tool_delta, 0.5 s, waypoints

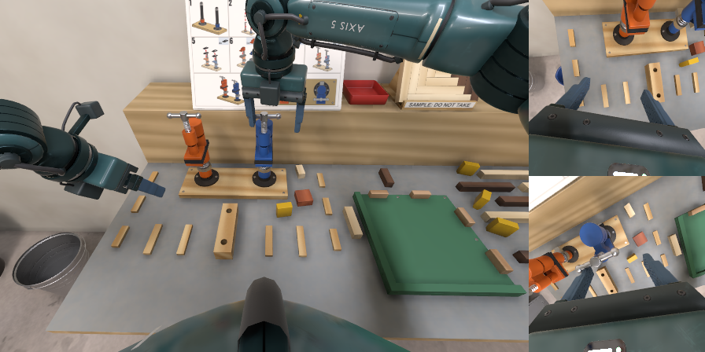R 22 247 424, 5 98 19, 97 0 -23, 89. L -254 318 306, 17 87 47, 94 0 -35, 91. Base. Head 0 44. Camera 501, 0 69 72, 100 0 0

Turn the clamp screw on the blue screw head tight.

R496501473501502503502 L500499502500500500500 B500500500
